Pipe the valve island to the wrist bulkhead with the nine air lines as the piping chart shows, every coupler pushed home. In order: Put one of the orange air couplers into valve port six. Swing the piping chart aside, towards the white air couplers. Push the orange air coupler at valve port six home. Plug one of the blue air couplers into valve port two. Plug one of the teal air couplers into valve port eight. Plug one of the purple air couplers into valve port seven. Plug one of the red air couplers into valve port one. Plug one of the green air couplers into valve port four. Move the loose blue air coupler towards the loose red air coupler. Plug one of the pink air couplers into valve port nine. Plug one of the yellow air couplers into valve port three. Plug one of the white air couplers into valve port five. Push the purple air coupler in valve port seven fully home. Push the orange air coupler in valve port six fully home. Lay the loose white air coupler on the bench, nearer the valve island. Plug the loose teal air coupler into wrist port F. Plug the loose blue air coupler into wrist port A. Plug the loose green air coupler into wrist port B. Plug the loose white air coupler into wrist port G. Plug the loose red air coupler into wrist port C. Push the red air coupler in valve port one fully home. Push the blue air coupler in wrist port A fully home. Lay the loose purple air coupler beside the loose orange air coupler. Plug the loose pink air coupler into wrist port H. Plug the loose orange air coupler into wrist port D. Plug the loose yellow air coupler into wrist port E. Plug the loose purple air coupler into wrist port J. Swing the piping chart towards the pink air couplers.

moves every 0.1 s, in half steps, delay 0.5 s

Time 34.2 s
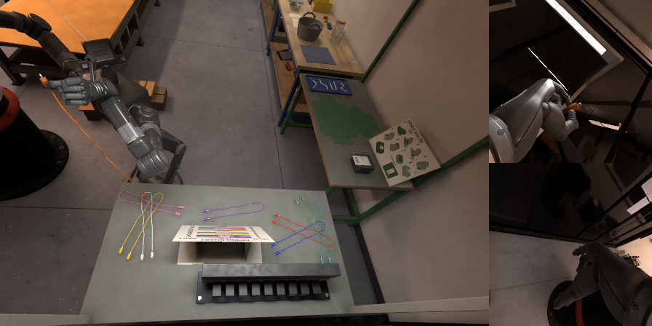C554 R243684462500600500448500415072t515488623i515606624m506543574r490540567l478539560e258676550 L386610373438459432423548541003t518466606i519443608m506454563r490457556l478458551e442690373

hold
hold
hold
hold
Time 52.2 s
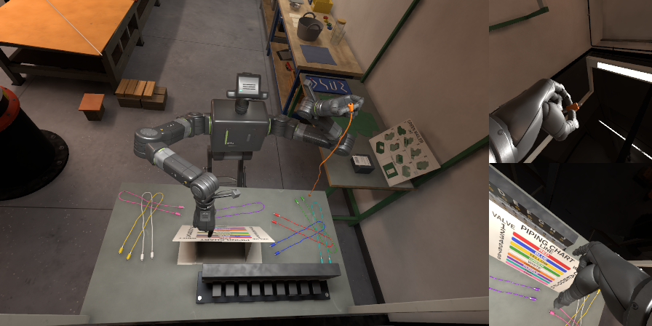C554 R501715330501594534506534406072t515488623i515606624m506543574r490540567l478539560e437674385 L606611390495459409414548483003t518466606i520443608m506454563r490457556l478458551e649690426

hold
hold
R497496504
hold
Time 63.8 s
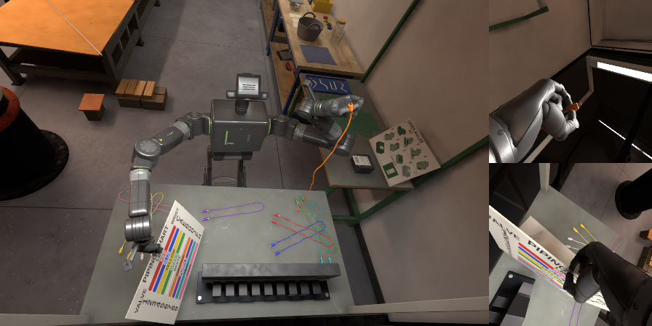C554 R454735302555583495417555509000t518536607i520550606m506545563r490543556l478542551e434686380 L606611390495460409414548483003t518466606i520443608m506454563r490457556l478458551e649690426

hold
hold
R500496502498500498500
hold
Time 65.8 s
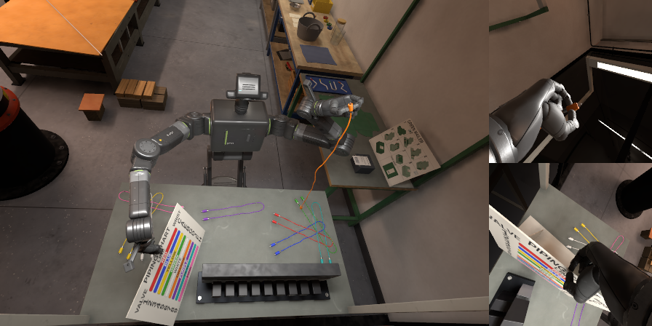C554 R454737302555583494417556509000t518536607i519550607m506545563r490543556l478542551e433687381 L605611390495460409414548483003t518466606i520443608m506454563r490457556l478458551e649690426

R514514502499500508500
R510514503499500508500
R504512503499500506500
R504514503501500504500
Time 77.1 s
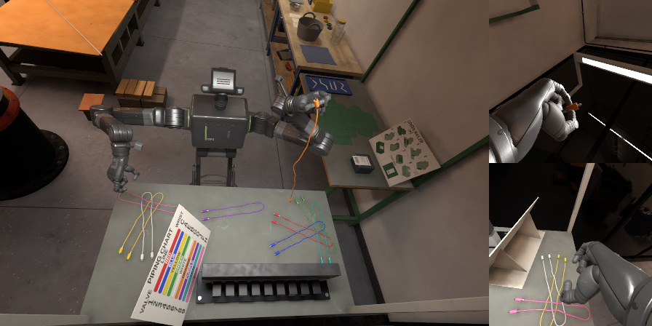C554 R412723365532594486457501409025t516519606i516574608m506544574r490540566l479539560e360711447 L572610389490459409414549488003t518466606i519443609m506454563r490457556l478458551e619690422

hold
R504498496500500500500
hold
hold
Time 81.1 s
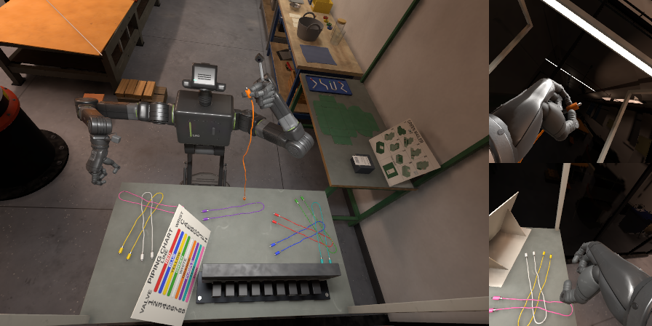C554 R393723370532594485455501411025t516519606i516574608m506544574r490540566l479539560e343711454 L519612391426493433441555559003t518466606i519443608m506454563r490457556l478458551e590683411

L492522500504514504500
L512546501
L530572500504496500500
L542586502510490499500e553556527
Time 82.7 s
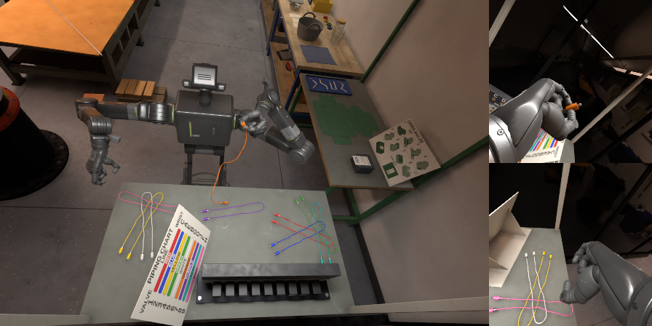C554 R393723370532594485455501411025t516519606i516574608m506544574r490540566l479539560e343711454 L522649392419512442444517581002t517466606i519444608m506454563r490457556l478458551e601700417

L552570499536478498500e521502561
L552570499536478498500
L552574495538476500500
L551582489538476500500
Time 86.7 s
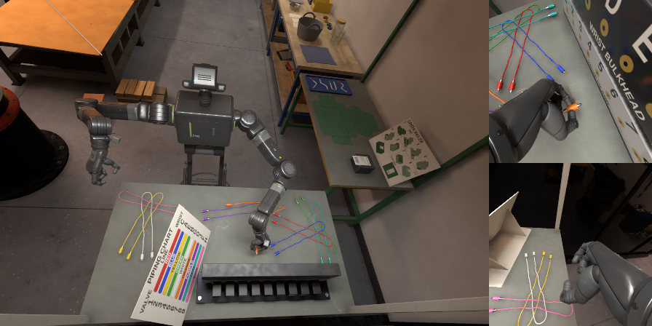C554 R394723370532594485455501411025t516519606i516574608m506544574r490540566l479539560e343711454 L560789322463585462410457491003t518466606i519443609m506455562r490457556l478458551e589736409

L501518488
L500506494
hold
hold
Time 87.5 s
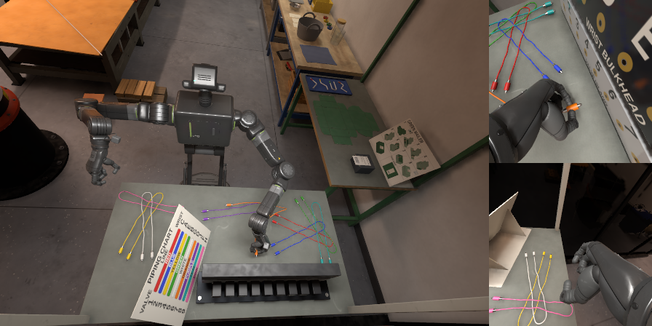C554 R394723370532594485455501411025t516519606i516574608m506544574r490540566l479539560e343711454 L560791320463585462410457491003t518466606i520443609m506454563r490457556l478458551e588737408

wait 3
L501498488502498502500
L501498472
L500498462504500500500
L500498460504500500500e464486468
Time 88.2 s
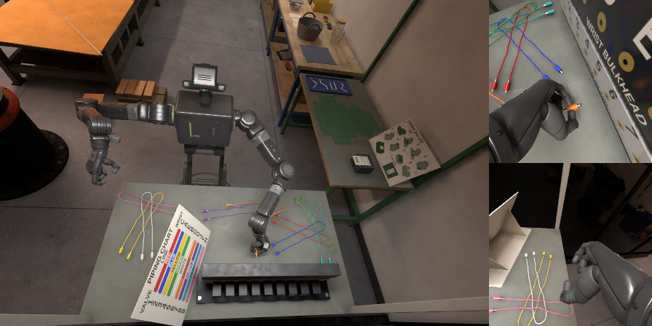C554 R394723370532594485455501411025t516519606i516574608m506544574r490540566l479539560e343711454 L560792320463585462410457491003t518466606i520443609m506454563r490457556l478458551e588737408

L500498464
L502498468
L503500478t501494497i500509495
L503496482
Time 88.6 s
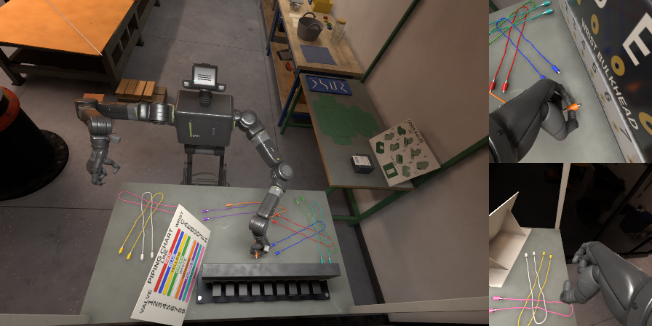C554 R394723370532594485455501411025t516519606i516574608m506544574r490540566l479539560e343711454 L560792317462585462411456490003t518466606i520443609m506454563r490457556l478458551e586737406

L503496486
L503498488i502508495
L503500488
L503498488
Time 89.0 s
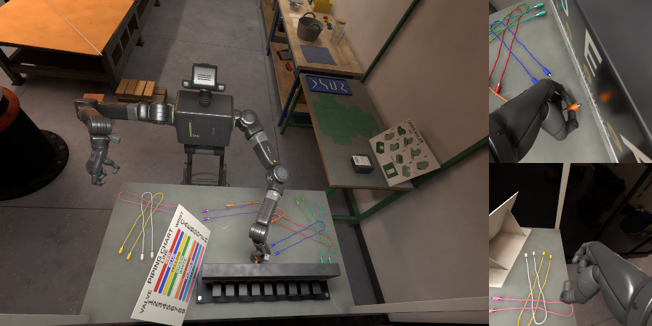C554 R393723370532594485455501411025t516519606i516574608m506544574r490540566l479539560e343711454 L560792310462585464411456489003t518466606i519443609m506454563r490457556l478458551e579735400

L501498488
L501496486t501493497i501509495
L499496486500500500500t502491496i501511494
L497496486t503490495i502512493
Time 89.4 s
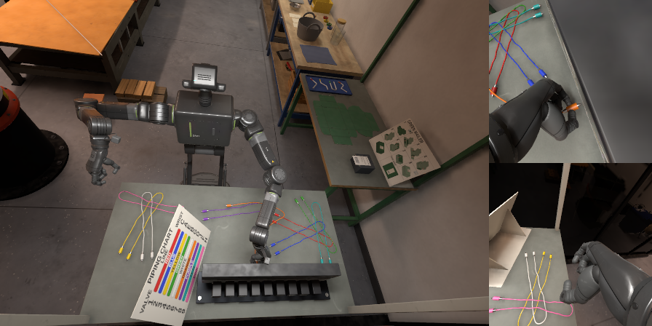C554 R393723370532594485455501411025t516519606i516574608m506544574r490540566l479539560e343711454 L560792307462585464411456489003t518466606i519443608m506454563r490457556l478458551e575734398

L499494488t503488494i503513491
L503494488t503487493i503515490
L503494488t504485493i502517489
L503498490i503516489
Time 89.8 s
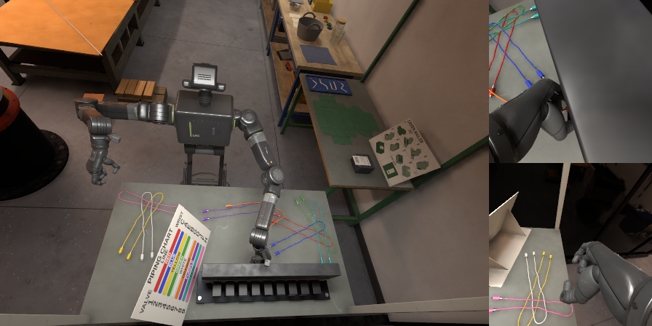C554 R393723370532594485455501411025t516519606i516574608m506544574r490540566l479539560e343711454 L560792305462585464411456489002t517466606i518443608m506454563r490457556l478458551e573734396

L501500490
L499502490t505485492
hold
L498498492500500500500
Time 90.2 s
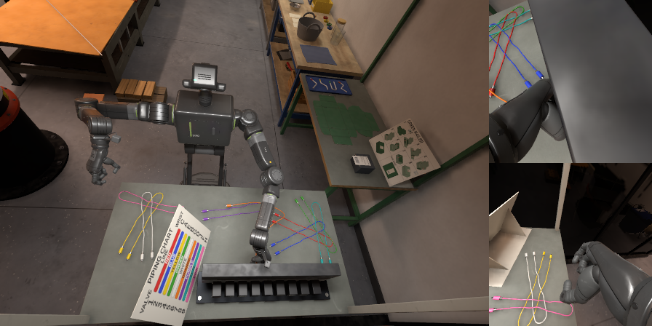C554 R394723370532594485455501411025t516519606i516574608m506544574r490540566l479539560e343711454 L561791304463586464411456488002t516466606i519443608m506454563r490457556l478458551e571733395

hold
hold
hold
hold
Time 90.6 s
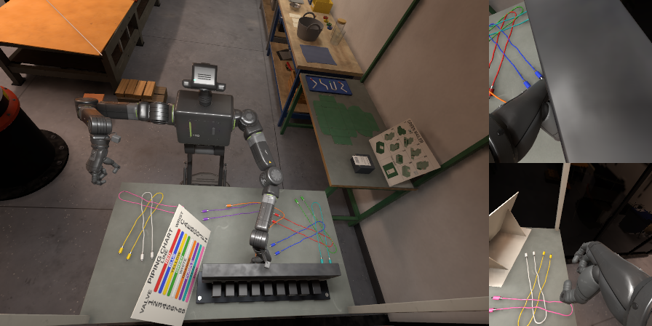C554 R393723370532594485455501411025t516519606i516574608m506544574r490540566l479539560e343711454 L560792303463585464411456489002t516466606i518443608m506454563r490457556l478458551e570733395

L500498492
L501496488
L501496488
L501496486
hold
L501496490
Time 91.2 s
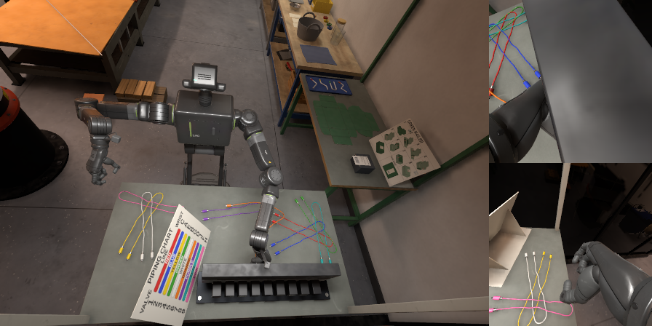C554 R393723370532594485455501411025t516519606i516574608m506544574r490540566l479539560e343711454 L560792303463586464411456488002t516466606i519443608m506454563r490457556l478458551e570733395

L500498498
L500498506
L500498508
hold
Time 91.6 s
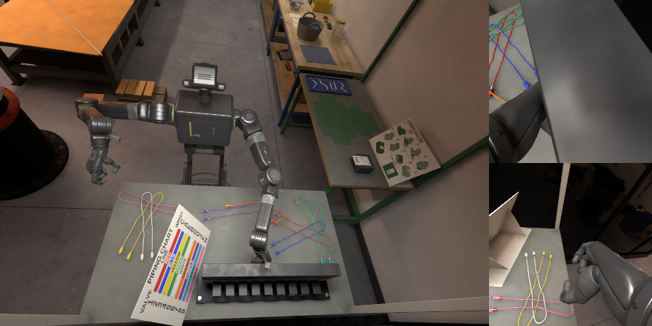C554 R393723370532594485455501411025t516519606i516574608m506544574r490540566l479539560e343711454 L561792303463586464411456488002t515465606i518443608m506454563r490457556l478458551e569733394

hold
hold
hold
Lt502492497i502508496
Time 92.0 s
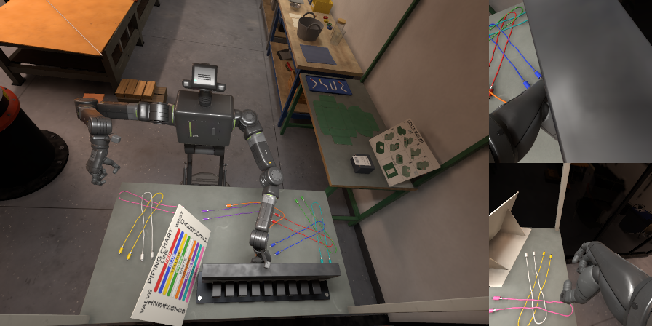C554 R394723370532594485455501411025t516519606i516574608m506544574r490540566l479539560e343711454 L561792303463585464411456489002t517466606i519444608m506454563r490457556l478458551e571733395

Lt499500500i500501500
L502498500t500501500i500499500
Lt500502500i499499499
L502498500t500503500i499499499
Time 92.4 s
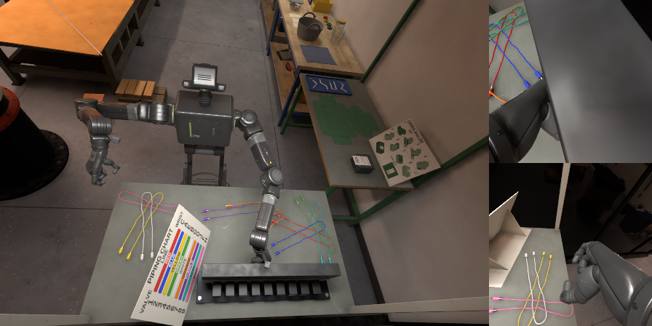C554 R393723370532594485455501411025t516519606i516574608m506544574r490540566l479539560e343711454 L560792303463585464411456489002t518466606i519444608m506454563r490457556l478458551e571733395

L502496502t500503501i499498500
L504490504t500508500i499490499m500501504r500502504l501502502
L507482510t500505501m500502507r500501503l500501502
L513468523500504498500t500502500i499495500m500502507r500502506l500501504
L516456535500508494500m500500506r500500504l500501503
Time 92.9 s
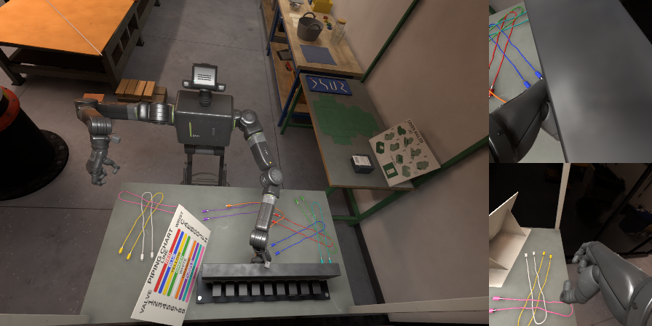C554 R393723370532594485455501411025t516519606i516574608m506544574r490540566l479539560e343711454 L560791303462585464411456489005t517467606i519441608m506454563r490457556l478458551e571733395

L509450551501518488500m500500504r500500504l501502504e562482533
L499450564501528482500t500500499m500500503r500500502l501501503e564480537
L490454572501534478500r500500502l501501503e562478539
L487456567499534478500r500500502l500500502e552482537
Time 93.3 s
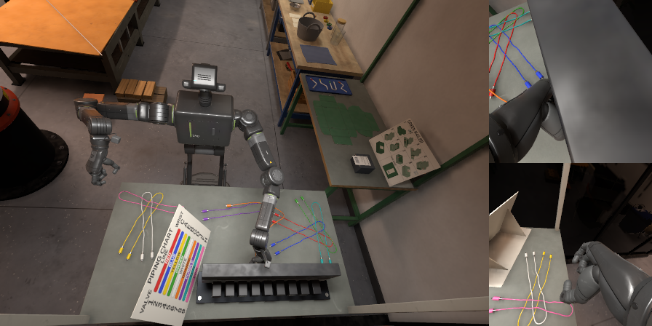C554 R393723370532594485455501411025t516519606i516574608m506544574r490540566l479539560e343711454 L561790304463586464411456489015t517474607i517433607m506456567r490458559l478459553e572733396

L489466556499530480500
L492474542499522486500r500501501l500500501
L497486522500512492500
L500494508
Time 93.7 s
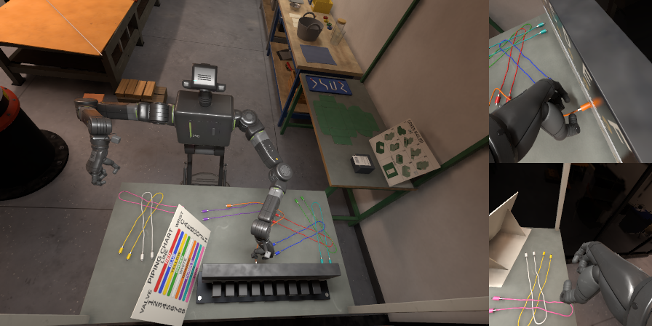C554 R394723370532594485455501411025t516519606i516574608m506544574r490540566l479539560e343711454 L562781313466588468407463499015t517474607i517432608m506457573r490459563l479461557e583730402

hold
hold
B504500500
B514501499
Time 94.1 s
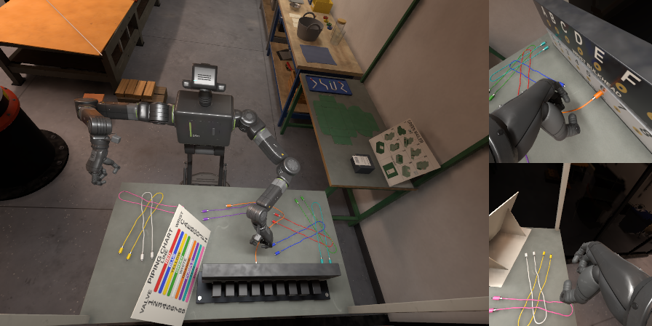C554 R394723370532594485455501411025t516519606i516574608m506544574r490540566l479539560e343711454 L560775324472592473404476518015t517474606i517432608m506457574r490459566l479461559e592727408

B526502499
B530502498
B522501499
hold
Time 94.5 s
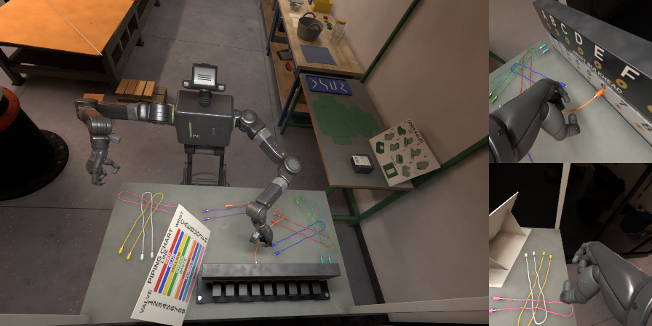C554 R394723370532594485455501411025t516519606i516574608m506544574r490540566l479539560e343711454 L560774325473593474405478519015t517474606i517432608m506457574r490460566l479461560e592727408

hold
hold
hold
hold
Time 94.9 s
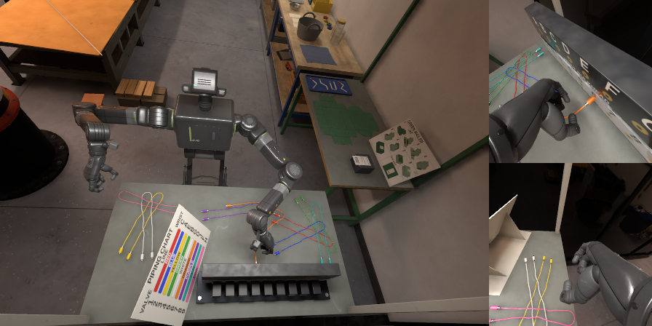C554 R394723359531594485454501411025t516519606i516574608m506544574r490540566l479539560e344711446 L561774314473593475405477520015t517474606i517432608m506457574r490460566l479461560e593727399

hold
hold
hold
hold
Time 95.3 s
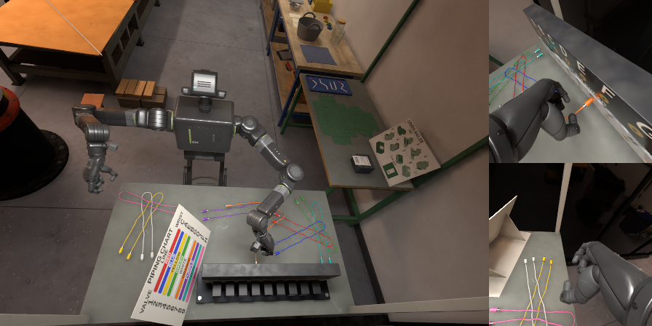C554 R394722361532593484454500411025t516519606i516574608m506544574r490540566l479539560e344712445 L561773315473593474405478520015t517474606i517432608m506457574r490460566l479461560e594727398

hold
hold
L516502503500510498500t499505500i499495499
L530504503498522496500t499508501i499492499
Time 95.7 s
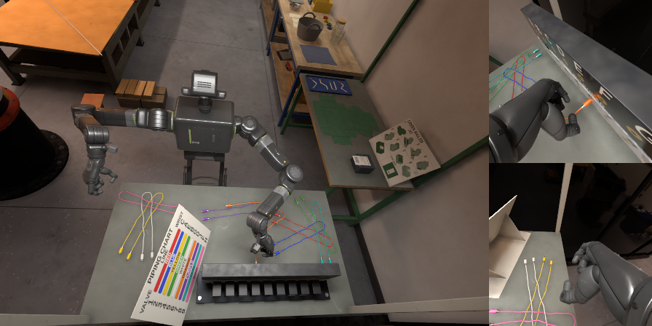C554 R394723359532594485454501411025t516519606i516574608m506544574r490540566l479539560e344711444 L561774314473593475405477520015t517474606i517432608m506457574r490460566l479461560e593727397

L546506508496534496500i499493500
L552504510496540496500t500504500
L558504511494542496500
L558504509494542494500
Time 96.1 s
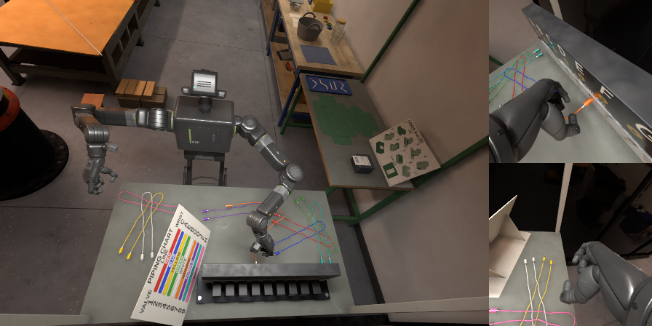C554 R394723359532594485454501411025t516519606i516574608m506544574r490540566l479539560e344711444 L561774314473593474405477520015t517474606i517432608m506457574r490460566l479461560e593727397

L558506509494542494500
L554506509494542496500
L554506509494542496500
L556508511492544496500
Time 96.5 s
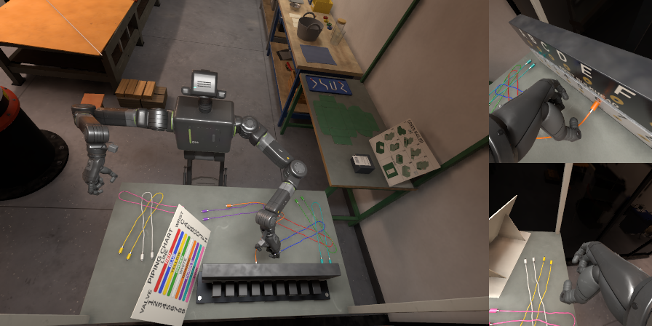C554 R394723359532594485454501411025t516519606i516574608m506544574r490540566l479539560e344711444 L569775316470593479411481542027t516482607i516424608m506457574r490460566l479461560e599726404

L556508511492544498500
L554508509494542498500
L550512508494542498500
L548514506492542498500
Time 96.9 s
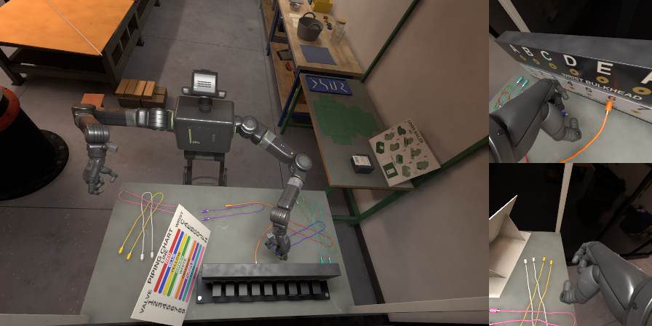C554 R394723359532594485454501411025t516519606i516574608m506544574r490540566l479539560e344711444 L580777317468594484426486566027t517482606i516424608m506457574r490460566l479461560e607725414

L546518506492542500500
L542522506492542500500
L530534503492544500500e494514496
L520548503492542500500
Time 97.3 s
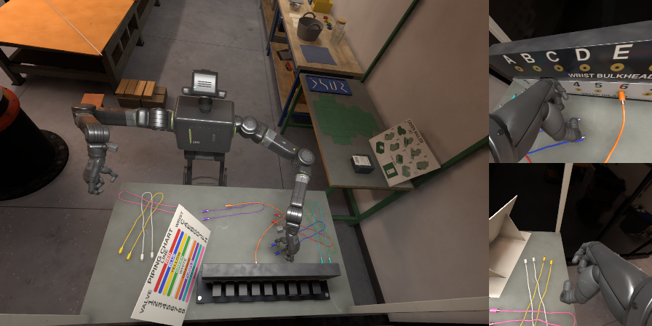C554 R395723359532594485454501411025t516519606i516574608m506544574r490540566l479539560e344711444 L590779319467594490448491585027t517482606i516424608m506457574r490460566l479461560e611724422

L510550500492536500500
L502542500494526500500
L500522500496514500500
L498508502
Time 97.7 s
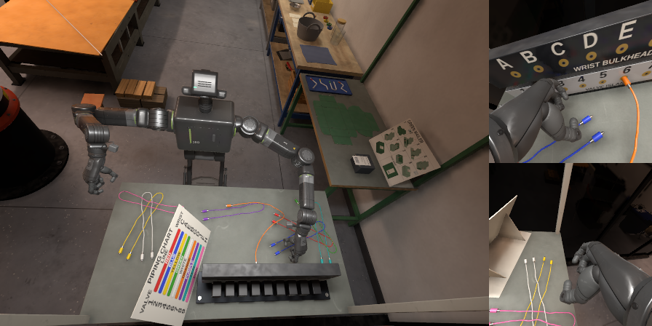C554 R395723359532594485454501411025t516519606i516574608m506544574r490540566l479539560e344711444 L599783321465593495474496597027t517482606i516424608m506457574r490460566l479461560e612726424

L500500502500502500500
hold
hold
hold
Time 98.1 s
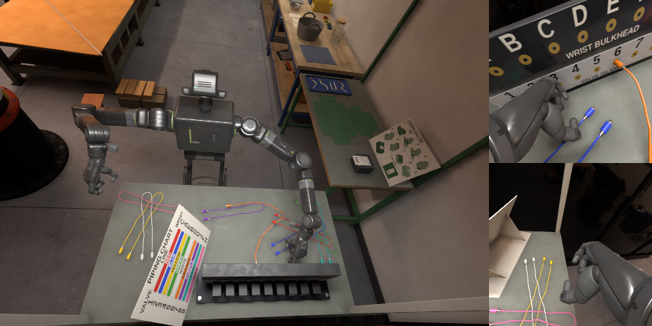C554 R395723359531594485454501411025t516519606i516574608m506544574r490540566l479539560e344711444 L601792321464593498496500600027t517482606i516424608m506457574r490460566l479461560e609731421

hold
hold
L498498498
hold
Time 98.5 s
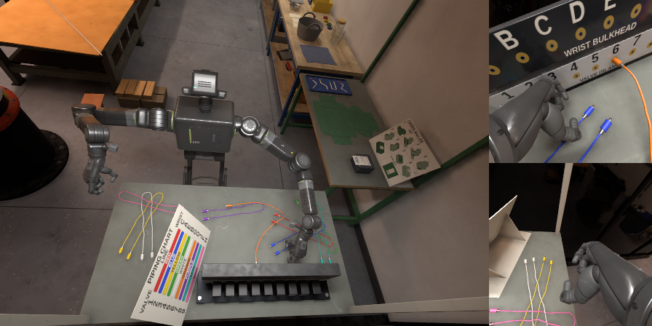C554 R395723359531594485454501411025t516519606i516574608m506544574r490540566l479539560e344711444 L601792321464593499497500600027t516482606i516424608m506457574r490460566l479461560e609732421

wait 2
L486508499
L470520499
L458534500
L458538498500500498500
L470538499
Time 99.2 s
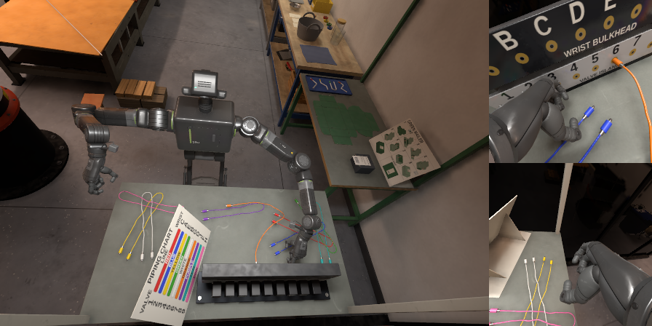C554 R395723359531594485454501411025t516519606i516574608m506544574r490540566l479539560e344711444 L601792321464593499497500600027t517482606i516424608m506457574r490460566l479461560e609732420

L484532499
L496526502
L500516500
L500508500
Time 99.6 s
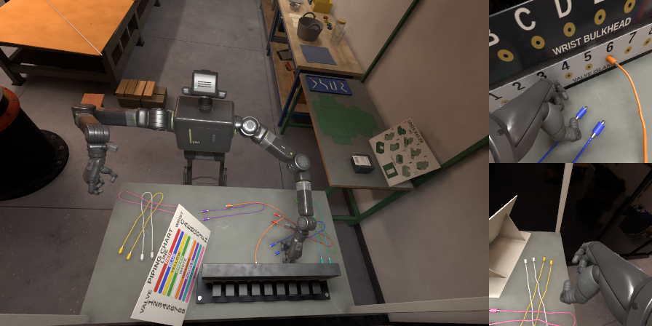C554 R395723359531594485454501411025t516519606i516574608m506544574r490540566l479539560e344711444 L595797321464593499497500600027t517482606i516424608m506457574r490460566l479461560e608733420

hold
hold
hold
L500510500
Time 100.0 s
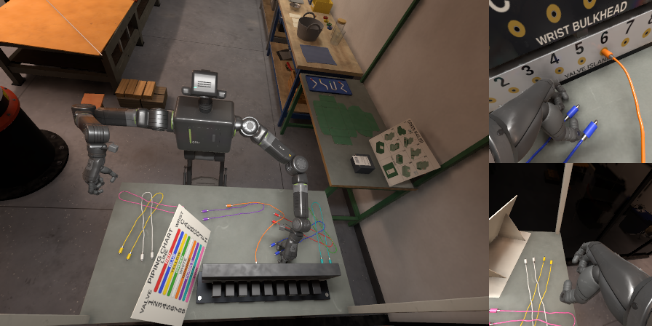C554 R395723359532594485454501411025t516519606i516574608m506544574r490540566l479539560e344711444 L592802320465594499497500600027t517482606i516424608m506457574r490460566l479461560e607736419

L500512500
L500516500
L500518502
hold
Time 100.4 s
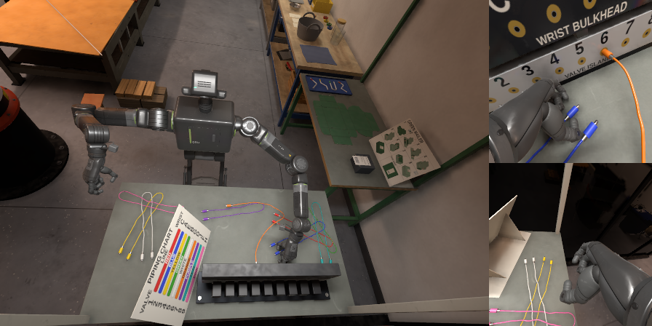C554 R395723359532594485454501411025t516519606i516574608m506544574r490540566l479539560e344711444 L592802320465594499497500600027t517482606i516424608m506457574r490460566l479461560e607736419

hold
hold
hold
Lt499498500i500503500
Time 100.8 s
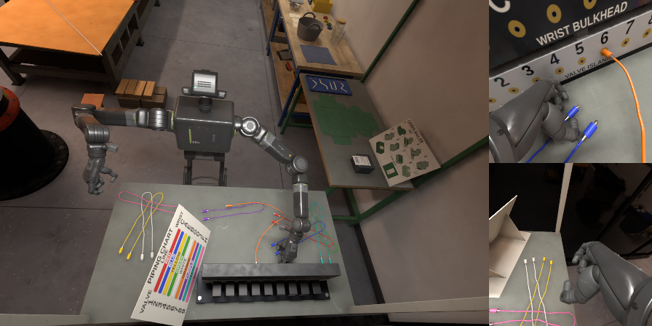C554 R395723359532594485454501411025t516519606i516574608m506544574r490540566l479539560e344711444 L592803320464593498497501600027t517482606i516424608m506457574r490460566l479461560e607736419

Lt500496500i501505500
L502506504
Li501505500
Li500505500
